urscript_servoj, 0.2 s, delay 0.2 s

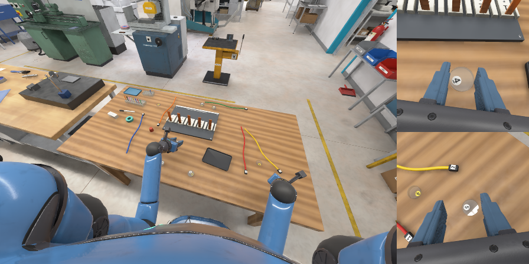R joints 14 -23 141 -18 -83 -155, 368 -357 108, 46 -43 -78, -68 -74 0, 52. L joints 7 -5 118 21 -69 154, 547 197 90, 71 -25 -66, -34 -94 0, 39. Torso joints 707. Base. Head 8 52. Camera 105 10 766, 62 8 -78, 14 -99 0
servoj([0.2437, -0.3978, 2.4669, -0.3106, -1.4553, -2.7029]) # right
rq_move(113) # right
servoj([0.1214, -0.0876, 2.0627, 0.3680, -1.2031, 2.6804]) # left
rq_move(151) # left
set_torso([0.707])
set_base([0.000, 0.000, 0.0000])
set_head([0.1358, 0.9002])

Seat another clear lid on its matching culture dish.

servoj([0.2446, -0.3976, 2.4667, -0.3096, -1.4550, -2.7036]) # right
servoj([-0.1068, -0.0744, 2.0461, 0.3785, -1.2029, 2.6688]) # left
rq_move(161) # left
